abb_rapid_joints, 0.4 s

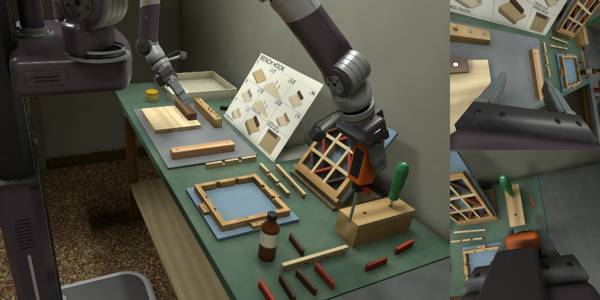R joints 40 50 31 54 43 28 -76, 557 -510 258, 50 0 -87, 2 -100 1, 46. L joints 32 46 52 89 103 46 31, 389 210 153, 44 -54 -72, -31 -84 45, 75. Torso joints 906. Base. Camera -40 -1052 637, 38 80 -45, 91 -40 6
T_ROB_R: MoveAbsJ [39.7,50.3,31.2,53.5,42.7,27.8,-76.3], vmax, fine, tool0;
T_ROB_R: g_MoveTo 46.2;
T_ROB_L: MoveAbsJ [32.0,45.6,51.9,89.1,103.3,45.5,31.0], vmax, fine, tool0;
T_ROB_L: g_MoveTo 74.6;
Set_torso [906.4];
Set_base [0.0,0.0,0.0];

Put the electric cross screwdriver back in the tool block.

T_ROB_R: MoveAbsJ [34.1,58.0,23.6,49.0,36.2,28.6,-64.2], vmax, fine, tool0;
T_ROB_R: g_MoveTo 36.3;
